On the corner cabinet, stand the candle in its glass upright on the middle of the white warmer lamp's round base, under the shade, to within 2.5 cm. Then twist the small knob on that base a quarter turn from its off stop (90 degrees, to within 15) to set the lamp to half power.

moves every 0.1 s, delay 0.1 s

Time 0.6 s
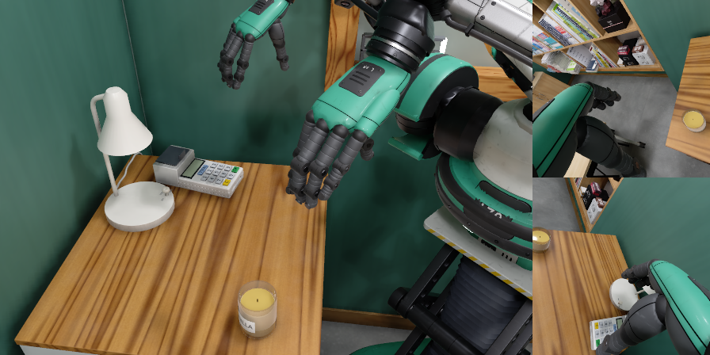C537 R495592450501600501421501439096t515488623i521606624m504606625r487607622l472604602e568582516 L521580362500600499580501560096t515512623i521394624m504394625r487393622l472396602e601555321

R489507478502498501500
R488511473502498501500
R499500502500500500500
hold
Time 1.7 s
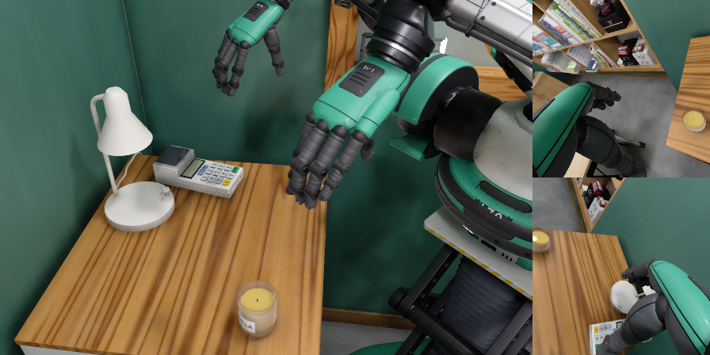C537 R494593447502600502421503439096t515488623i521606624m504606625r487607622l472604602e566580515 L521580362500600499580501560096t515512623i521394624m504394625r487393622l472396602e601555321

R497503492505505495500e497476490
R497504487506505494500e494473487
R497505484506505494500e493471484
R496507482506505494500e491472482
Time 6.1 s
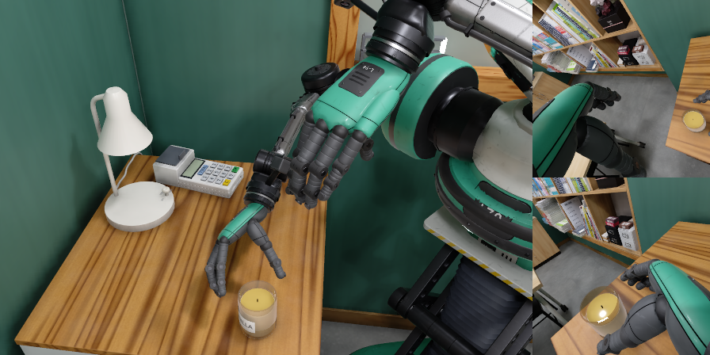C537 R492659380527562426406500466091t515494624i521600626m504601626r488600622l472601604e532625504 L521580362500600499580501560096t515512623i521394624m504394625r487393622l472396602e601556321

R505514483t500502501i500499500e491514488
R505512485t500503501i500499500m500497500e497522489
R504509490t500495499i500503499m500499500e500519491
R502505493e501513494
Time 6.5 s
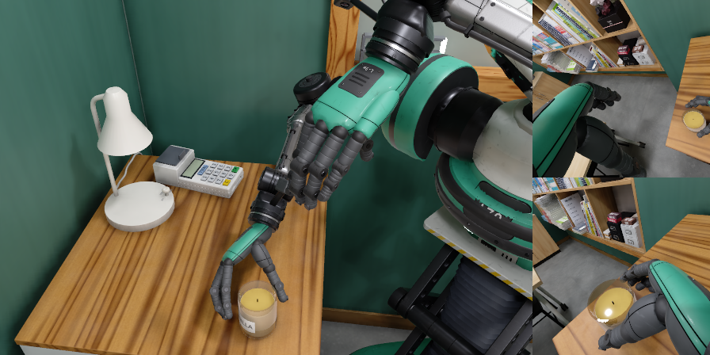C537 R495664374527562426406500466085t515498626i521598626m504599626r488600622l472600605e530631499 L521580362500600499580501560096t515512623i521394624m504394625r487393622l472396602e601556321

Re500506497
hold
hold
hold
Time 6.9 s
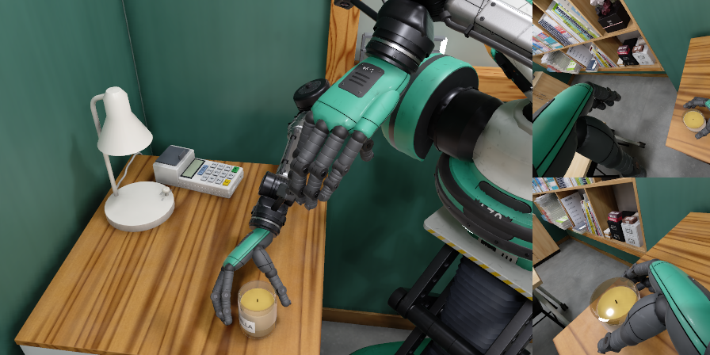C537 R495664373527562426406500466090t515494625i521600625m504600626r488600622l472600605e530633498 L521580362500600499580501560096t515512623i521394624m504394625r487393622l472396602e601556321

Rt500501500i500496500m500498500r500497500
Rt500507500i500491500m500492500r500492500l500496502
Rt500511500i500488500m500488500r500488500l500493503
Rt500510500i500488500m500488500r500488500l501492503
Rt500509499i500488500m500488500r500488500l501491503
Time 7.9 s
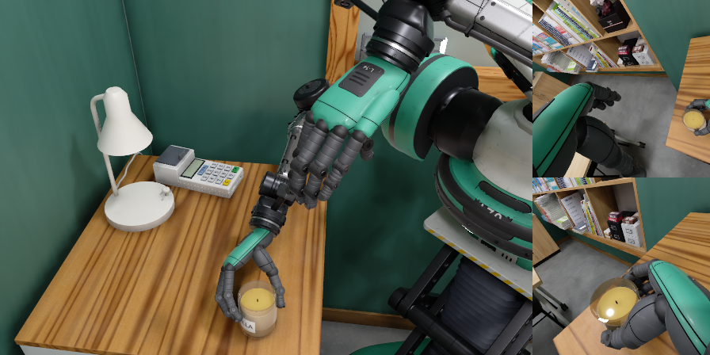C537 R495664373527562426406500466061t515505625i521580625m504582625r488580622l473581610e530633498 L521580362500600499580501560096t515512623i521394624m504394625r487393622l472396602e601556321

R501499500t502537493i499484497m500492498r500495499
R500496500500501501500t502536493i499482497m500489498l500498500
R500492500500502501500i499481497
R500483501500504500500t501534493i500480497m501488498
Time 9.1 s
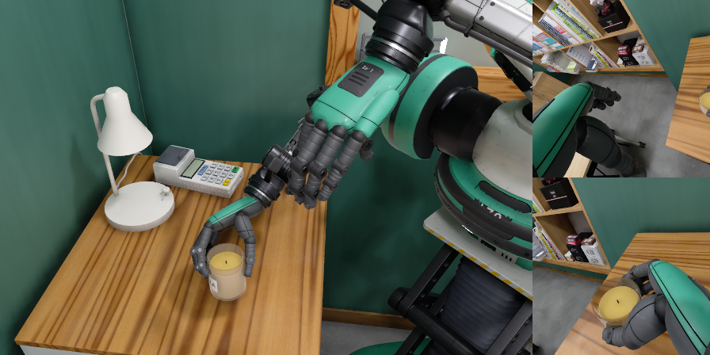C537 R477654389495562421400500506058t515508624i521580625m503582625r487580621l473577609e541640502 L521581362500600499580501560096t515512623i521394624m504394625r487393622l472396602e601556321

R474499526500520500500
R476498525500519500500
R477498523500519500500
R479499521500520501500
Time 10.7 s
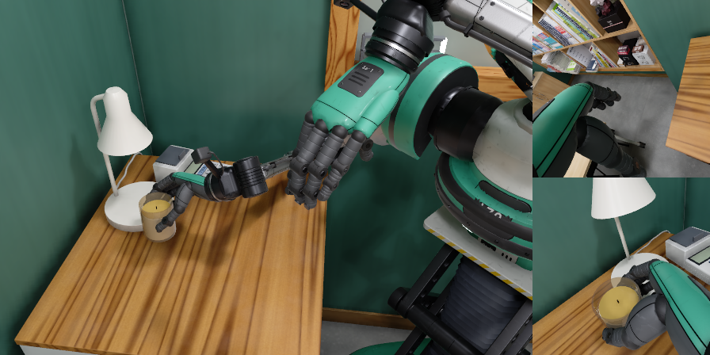C537 R443655423427561469461500592058t515508624i521580625m504582626r487580621l473577609e532655480 L520580362500600499580501560096t515512623i521394624m504394625r487393622l472396602e601555321

R495498506500508500500
R498498503
hold
hold
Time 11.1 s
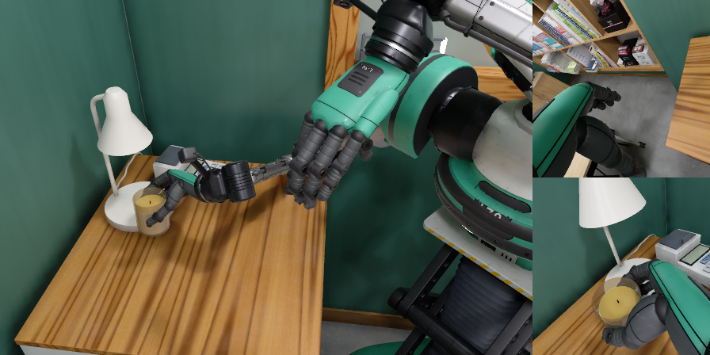C537 R441654426425561477470500595058t515508624i521580625m504582626r487580621l473577609e530655478 L521580362500600499580501560096t515512623i521394624m504394625r487393622l472396602e601555321

hold
R499499503
R496499508
R491499515
R487499522
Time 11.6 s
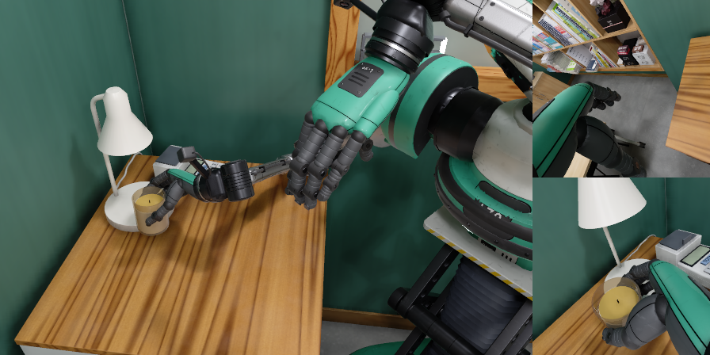C537 R439655428425562476470500595058t515508624i521580625m504582626r487580621l473577609e531654479 L520581362500600499580501560096t515512623i521394624m504394625r487393622l472396602e601555321

R484500527e504493515
R482500529e503492515
R481500530500500501500e503492513
R482500529e504494511
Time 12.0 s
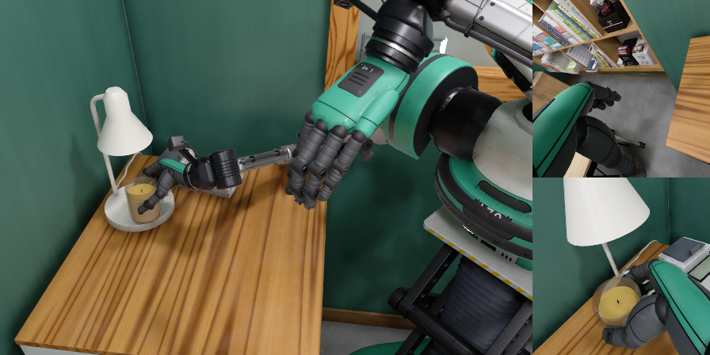C537 R432655439425562476470500595058t515508624i521580625m504582626r487580621l473577609e532652485 L520581362500600499580501560096t515512623i521394624m504394625r487393622l472396602e601556321

R484501526e503495509
R487504522e503497507
R493507513e503499504
R498507505
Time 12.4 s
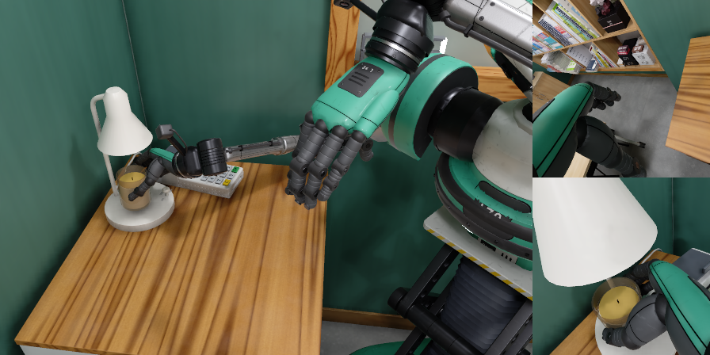C537 R425658449425561476470500595058t515508624i521580625m504582626r487580621l473577609e534650488 L520581362500600499580501560096t515512623i521394624m504394625r487393622l472396602e601556321

R500505500
R501503499
hold
hold
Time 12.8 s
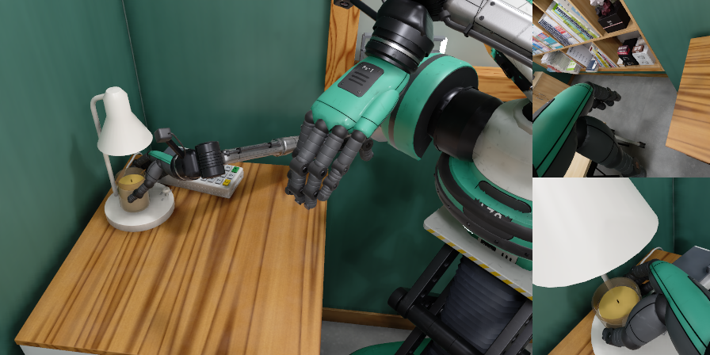C537 R425660450424561476470500595058t515508624i521580625m504582626r487580621l473577609e534651488 L521580362500600499580501560096t515512623i521394624m504394625r487393622l472396602e601556321

hold
hold
R501501500
R501502500
hold
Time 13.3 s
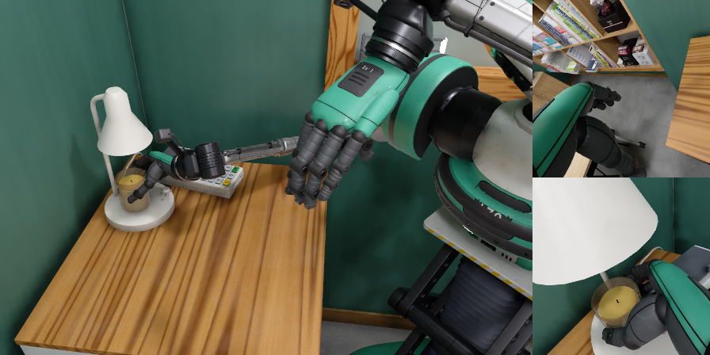C537 R425660450424561477470499595058t515508624i521580625m504582626r488580621l473577609e534651488 L521580362500600499580501560096t515512623i521394624m504394625r487393622l472396602e601556321

hold
R500501501t501515499i500492499m500495499r500498500
Rt499500500i499500500m499500500r499500500
Rt500499500i500501500m500501500r500501500l500501500
R500501500t499499500i500502500m500502500r500502500l500502500
Rt499499500i500502500m500503500r500503500l500503500
Rt499499500i500503500m500503500r500503500l500504500
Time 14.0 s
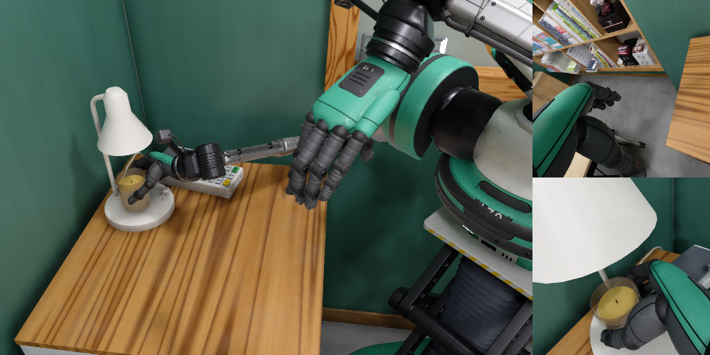C537 R425661450425561477470499595063t515505624i521582625m504584625r487582621l473579609e534651488 L521580362500600499580501560096t515512623i521394624m504394625r487393622l472396602e601556321

Rt500494500i500509500m500508500r500510500l500510500
Rt500490500i500514500m500512500r500513500l500515497
Rt500492500r500512500l500512497
Rt500497500l500508497
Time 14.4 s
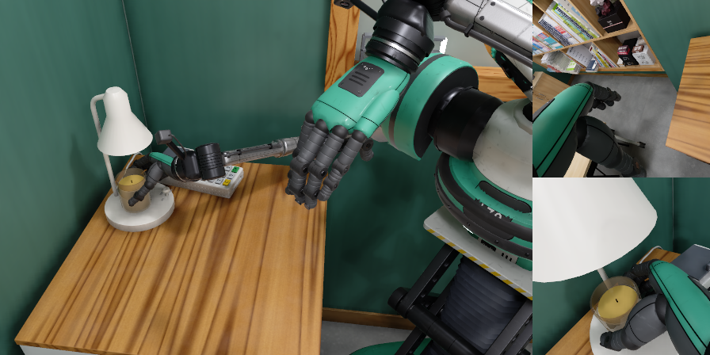C537 R425661450424561477470500595082t515497624i521594626m504594626r487593621l473592608e534651488 L521580362500600499580501560096t515512623i521394624m504394625r487393622l472396602e601556321

hold
hold
R502498500
R504496500
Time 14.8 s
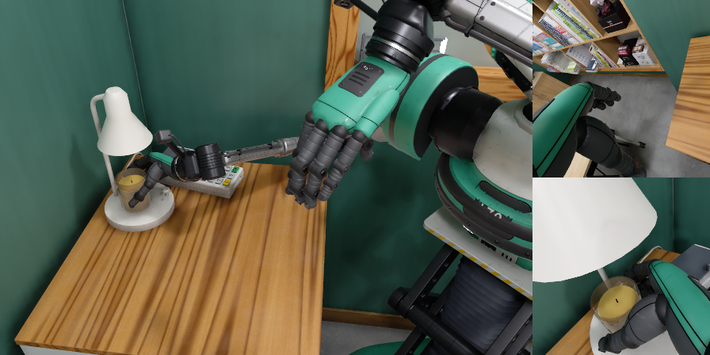C537 R425661450424561477470500595086t515496624i521597625m504597625r487597621l473597606e534651488 L521580362500600499580501560096t515512623i521394624m504394625r487393622l472396602e601556321

R509492501
R515486501
R522482502500499500500
R529481503501498500500e514498514
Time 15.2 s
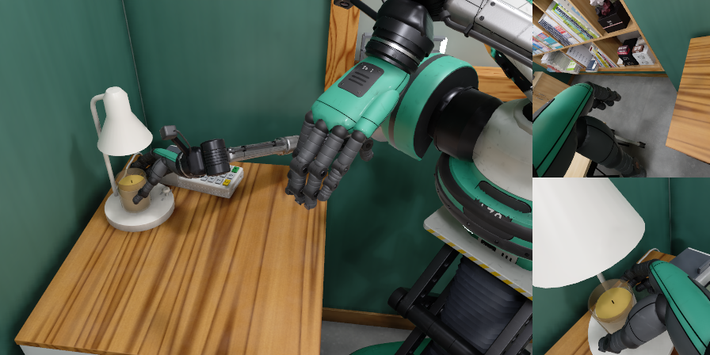C537 R430657450424561477470500595086t515496624i521597625m504597625r487597621l473597606e537651490 L521580362500600499580501560096t515512623i521394624m504394625r487393622l472396602e601556321

R534483503502497500500e519498516
R535486503502496500500e523500514
R531490503502497500500e522502511
R522494503502498500500
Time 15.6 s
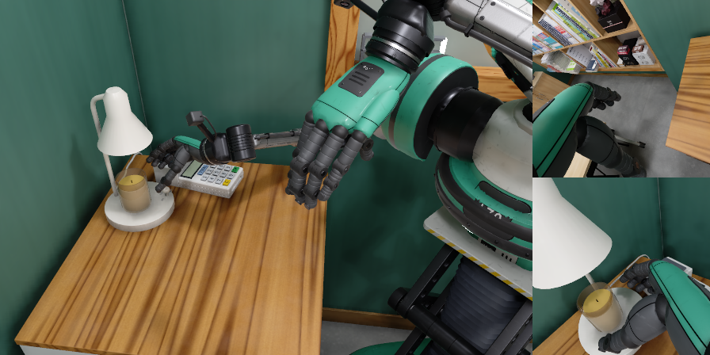C537 R443650452425562475466498594086t515496624i521597625m504597625r487597621l473597606e546651496 L521580362500600499580501560096t515512623i521394624m504394625r487393622l472396602e601555321

R512497501
R504498500500499500500
hold
hold
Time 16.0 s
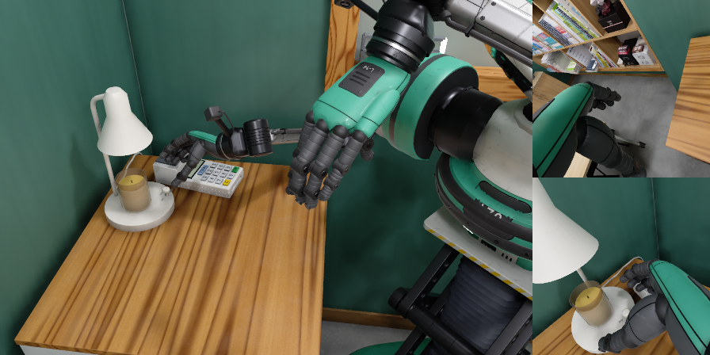C537 R448649453426562474465497593086t515496624i521597625m504597625r487597621l473597606e548652497 L521580362500600499580501560096t515512623i521394624m504394625r487393622l472396602e601556321

hold
Ri500501500m500499500
Rt500498500i498503500m500486498r500493500l500499500
Rt500495499i496506499m501460483r501466493l502481504
Rt500493499i495506499m502453464r502447470l505452493
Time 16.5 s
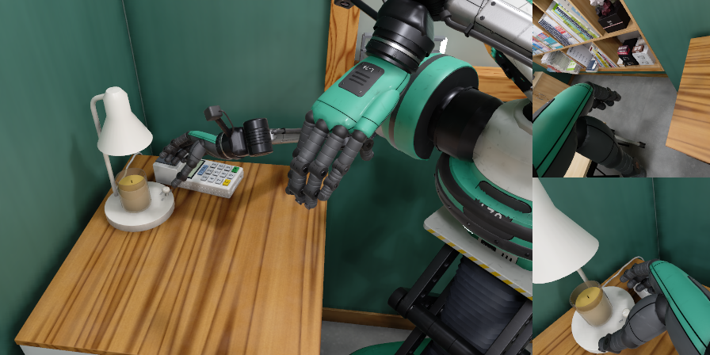C537 R448649453426562474464497593084t515495624i520600625m504588624r487593621l473595607e548652497 L521580362500600499580501560096t515512623i521394624m504394625r487393622l472396602e601556321

Rt500494499i496505499m502465454r502454454l507445467
Rt500496499r502478455l503466453
Rl502490464
Rm500499495
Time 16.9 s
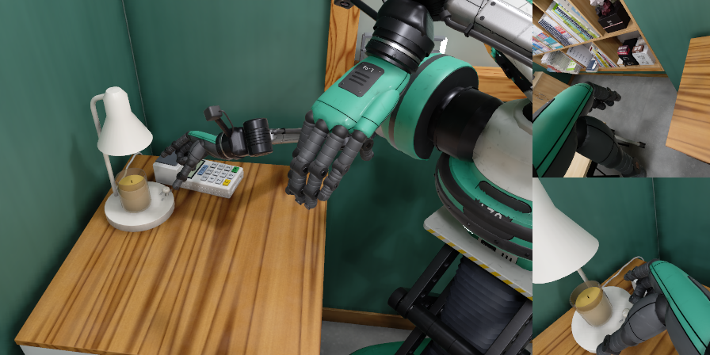C537 R448649453426562474464497593071t515488623i515604624m506544577r490540572l479538570e548652497 L521580362500600499580501560096t515512623i521394624m504394625r487393622l472396602e601556321

Rr500500497l500501494
R500499500500500499500t500509501i500496501
R500497499500499497500t500514501i500491501r500500499
R500496498500497495500t500516501i500488501l501500499
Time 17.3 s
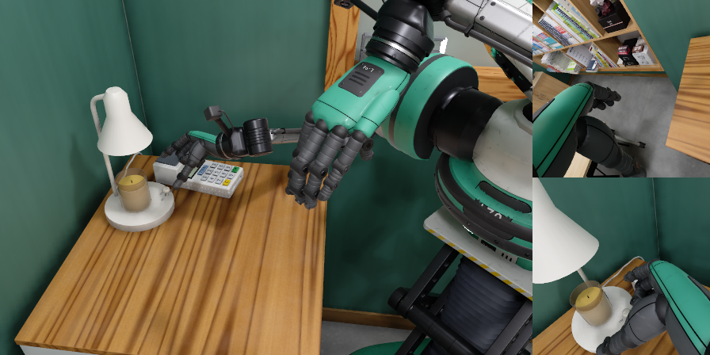C537 R448648453427563474464497593064t515493624i515600626m506544574r490540567l478539560e548651497 L521580362500600499580501560096t515512623i521394624m504394625r487393622l472396602e601556321

R500497499501495491500t500513500
R499497501501493487500t500514500i500497498
R498496500500491484500t500513500i500495499
R498494499500490483500t500512500i500491499
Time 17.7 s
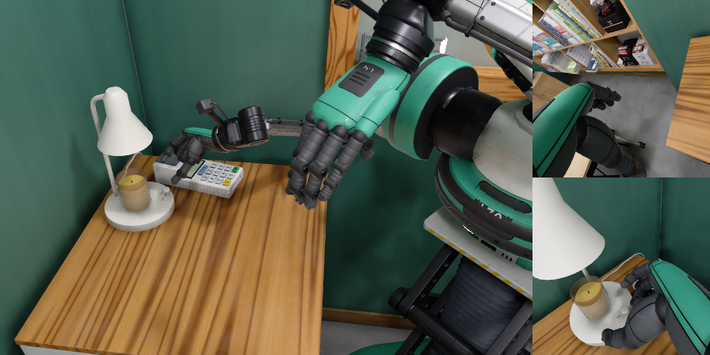C537 R448648452439573469457503590040t515511624i515590626m506544574r490540566l479539560e543649497 L521580362500600499580501560096t515512623i521394624m504394625r487393622l472396602e601556321

R499494499500490484500t500509500i500489500e482484501
R499496500501489484500t500502500i500488500
R499498501501487486500t500501500i500490500
R498499502501485489500t500501500i500495500
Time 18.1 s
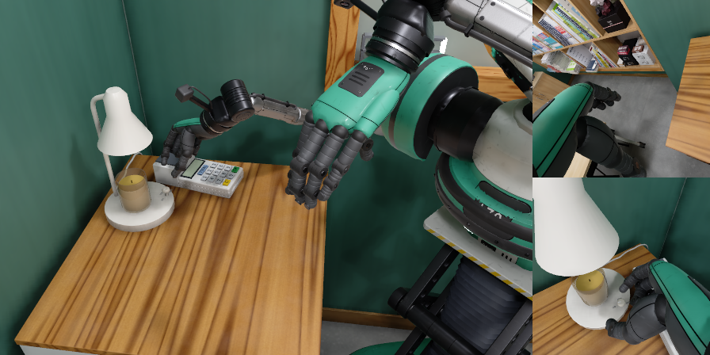C537 R448647451463585461445514582025t515520624i515576626m506544574r490540566l479539560e537643497 L521580362500600499580501560096t515512623i521394624m504394625r487393622l472396602e601556321

R498502502501483491500t500502500i500497500
R498503503502482493500t500503499i500495499r500500499
R498504504502482495500t500499500i500499500r500500499
R499505504501481497500t500502500i500497500
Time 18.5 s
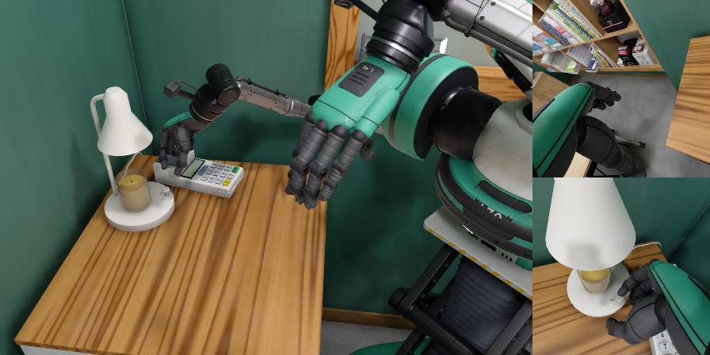C537 R448648452485589456429521567019t515522624i515570625m506543574r490540566l479539560e536641498 L521580362500600499580501560096t515512623i521394624m504394625r487393622l472396602e601556321

R499507504501481499500t501507499i501493499m500500498r500500498l500500498
R499508505501481500500t500501500i499501500m500500501r500500501l499500500e506501503
R499508505501481501500i499503500m500500501r500500501l500500501
R499507505501481502500
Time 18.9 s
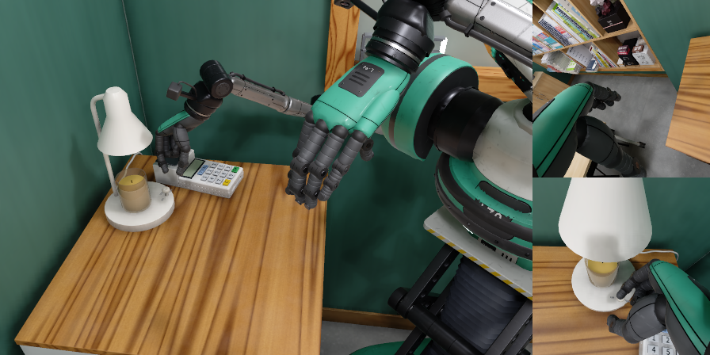C537 R448651454499589455413522545016t515525624i515569625m506543574r490540565l478539559e538642499 L521580362500600499580501560096t515512623i521394624m504394625r487393622l472396602e601555321

R499508506501481502500
R498508506500481502500
R498508505500481503500
R499508504501481503500
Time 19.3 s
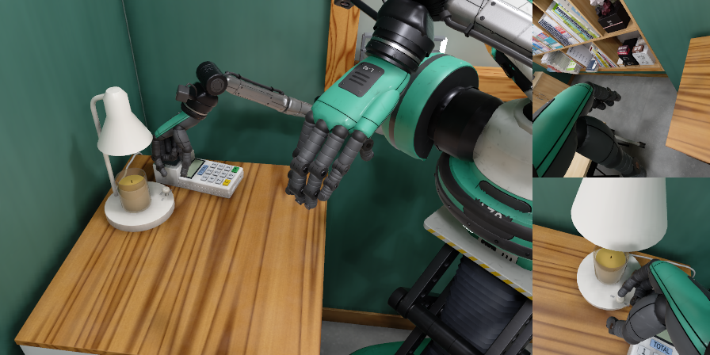C537 R448655456509590456404519519019t515523624i515571625m506543574r490540566l479539560e539643499 L521580362500600499580501560096t515512623i521394624m504394625r487393622l472396602e601555321

R499507504502481504500
R498507504502481504500
R498506504501481505500
R498506504502481505500
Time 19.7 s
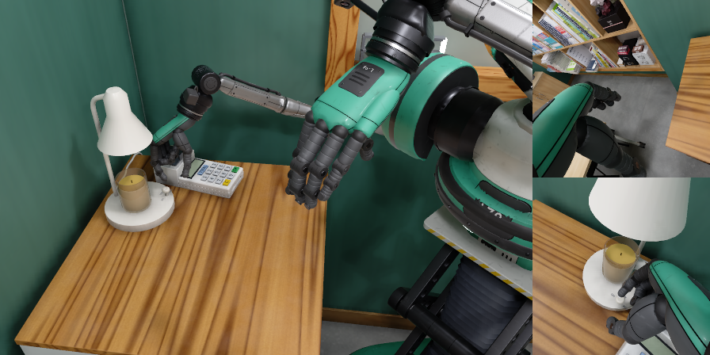C537 R448658458516591462401514492019t515523624i515571625m506543574r490540566l479539560e539643498 L521580362500600499580501560096t515512623i521394624m504394625r487393622l472396602e601555321

R498505503503482506500
R498504502503482507500
R498503501503483507500
R497503501504483508500
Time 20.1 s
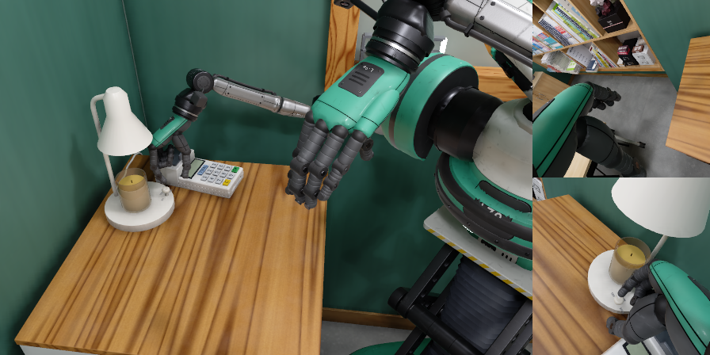C537 R447660459517594469406506466019t515523624i515571625m506543574r490540566l479539560e537642498 L521580362500600499580501560096t515512623i521394624m504394625r487393622l472396602e601555321

R496501500504484510500
R496500499504485512500
R496498498505486513500
R497498498505487513500
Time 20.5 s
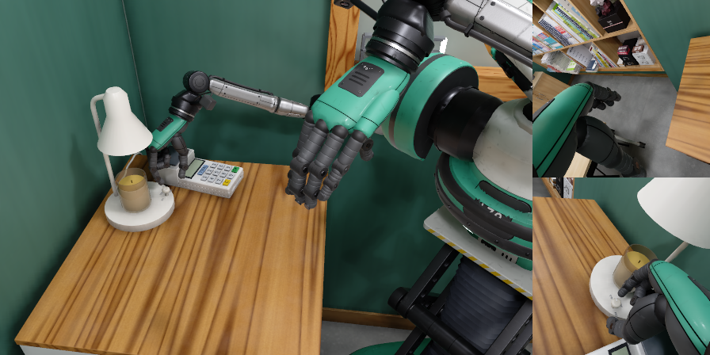C537 R445661460509597478416496445019t515523624i515571625m506543574r490540566l479539560e537642498 L521580362500600499580501560096t515512623i521394624m504394625r487393622l472396602e601555321

R497498497505487513500e503501502
R496500497505488513500
R495504497504490512500
R496509498503492509500
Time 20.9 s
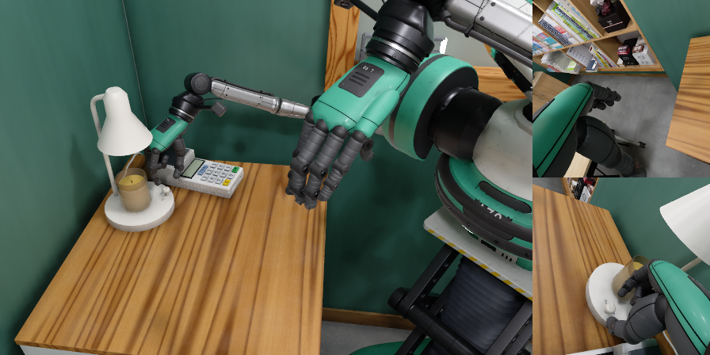C537 R443661459494599486430486430019t515523624i515571625m506543574r490540566l479539560e538643498 L521580362500600499580501560096t515512623i521394624m504394625r487393622l472396602e601556321

R498512499
R499512499
R500509499500500500500
R500505500
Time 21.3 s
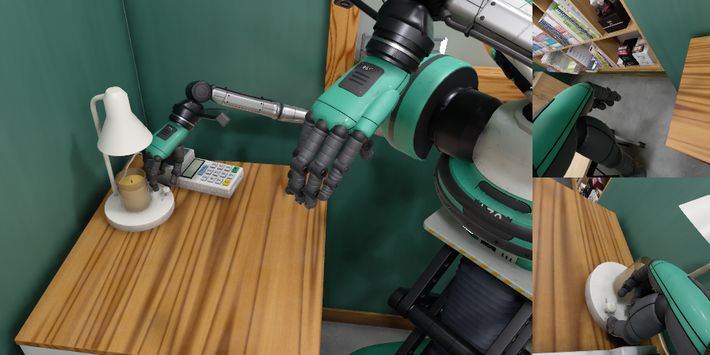C537 R441666458489599487435483426019t515523624i515571625m506543574r490540566l479539560e539645497 L521580362500600499580501560096t515512623i521394624m504394625r487393622l472396602e601556321

R500502500
hold
hold
R501500499
R502501498
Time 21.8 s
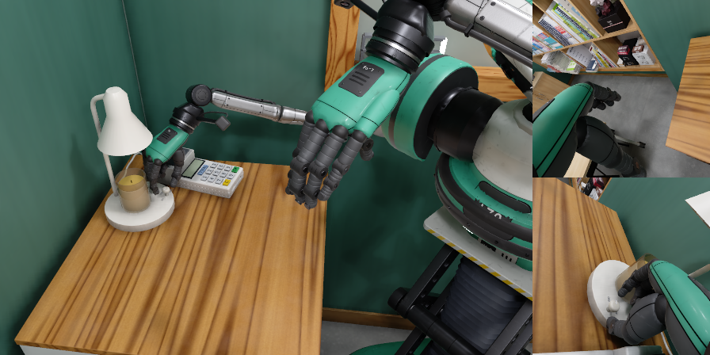C537 R441667458489599487435483426019t515523624i515571625m506543574r490540566l479539560e539645497 L521580362500600499580501560096t515512623i521394624m504394625r487393622l472396602e601556321

R502501499
hold
hold
hold
Rt500504500i500496500
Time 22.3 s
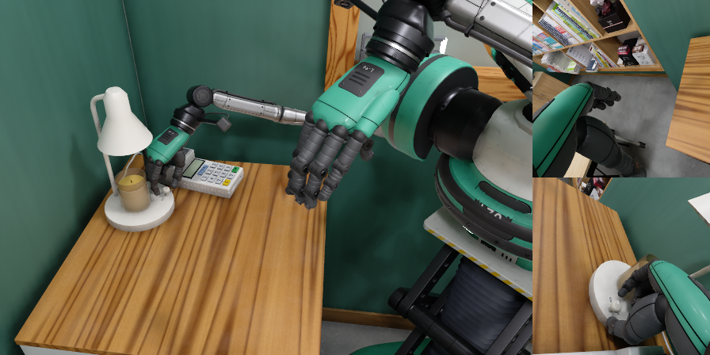C537 R442667458489599487435483426019t515523624i515571625m506543574r490540566l479539560e539646497 L521580362500600499580501560096t515512623i521394624m504394625r487393622l472396602e601556321

R501501500
Rt500504500i500496500
Rt500503500i500496500
Rt500503500i500496500
Rt500503500i500495500
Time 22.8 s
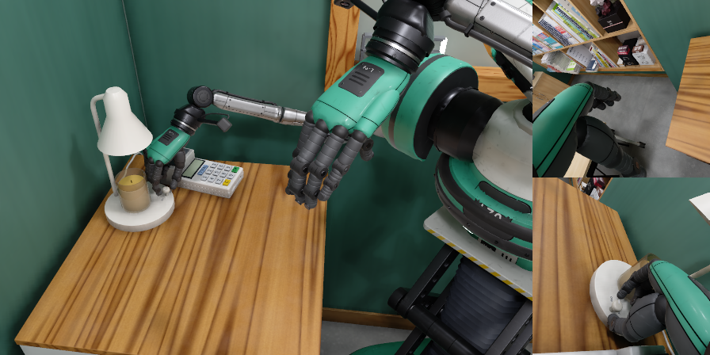C537 R442667458489599487435483426012t515528624i515566625m506543574r490540566l479539560e540646497 L521580362500600499580501560096t515512623i521394624m504394625r487393622l472396602e601556321

Rt500503500i500495500
Rt500503500i501495500
Rt500503500i501495500
Rt500503501i500500499
